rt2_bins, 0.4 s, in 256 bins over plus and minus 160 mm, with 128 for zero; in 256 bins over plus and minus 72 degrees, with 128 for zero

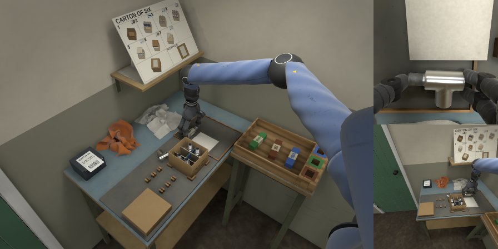R 942 -434 47, 0 -1 -100, -19 98 -1, 81, tips 0 -53 177, 15 51 178, -15 50 178. Base. Camera 147 194 988, 60 -45 -67, -60 -80 0

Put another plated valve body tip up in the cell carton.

0 136 108 137 128 128 77 160 128 129 128 128 123 127 128 124 127 128 128 128
